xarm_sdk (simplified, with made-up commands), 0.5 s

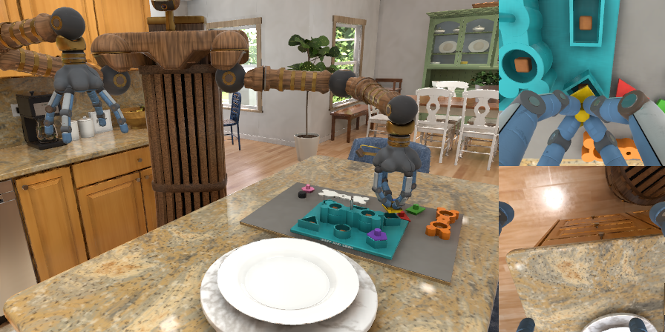R 569 -146 352, 0 0 -100, 0 100 0, 195, tips 0 -110 179, 109 0 179, 0 109 179, -109 0 179. L 568 761 102, 1 1 -100, -97 -23 -1, 12, tips 0 16 178, 16 0 176, 0 -16 178, -17 0 176. Base. Camera 1551 345 543, -95 -2 -31, -1 100 -3
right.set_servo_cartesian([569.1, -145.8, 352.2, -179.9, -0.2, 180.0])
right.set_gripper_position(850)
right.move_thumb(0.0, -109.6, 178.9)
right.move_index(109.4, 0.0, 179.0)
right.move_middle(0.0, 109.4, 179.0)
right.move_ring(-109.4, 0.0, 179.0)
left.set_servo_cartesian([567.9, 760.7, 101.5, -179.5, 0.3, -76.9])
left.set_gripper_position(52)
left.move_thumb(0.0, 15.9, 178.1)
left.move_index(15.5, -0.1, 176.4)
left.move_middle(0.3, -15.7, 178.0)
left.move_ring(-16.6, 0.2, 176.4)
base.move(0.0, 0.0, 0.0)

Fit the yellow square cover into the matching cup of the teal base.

right.set_servo_cartesian([569.7, -145.6, 352.0, -179.9, -0.2, 180.0])
left.set_servo_cartesian([563.5, 757.3, 87.2, -180.1, 0.1, -75.6])
left.set_gripper_position(0)
left.move_thumb(0.0, 7.1, 173.5)
left.move_index(6.4, 0.0, 170.7)
left.move_middle(0.3, -2.7, 170.6)
left.move_ring(-7.1, 0.2, 170.8)
base.move(-0.1, -0.1, 0.0)
